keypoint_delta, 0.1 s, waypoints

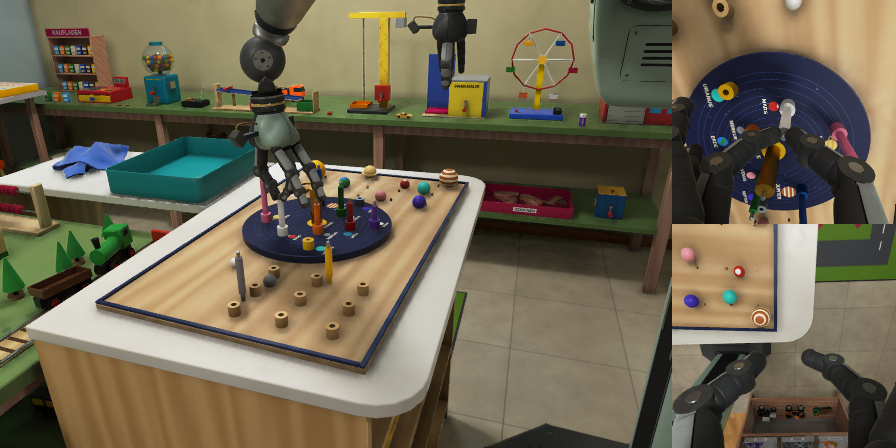R 253 185 1252, 0 100 0, 29 0 96, 31, tips 0 -25 145, 23 102 129, 0 23 146, -23 102 129. L -114 326 909, 5 100 -6, -78 8 63, 2, tips 0 10 144, 23 -83 143, 0 -9 146, -23 -82 143. Base. Camera 435, -1 40 92, 100 3 0

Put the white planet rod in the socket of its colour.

R500500500499499496502499505t500500500i500500500m500500500r500500500 L500501500496500502503499496t500501500i500503501m500500500r500503502 B499500500
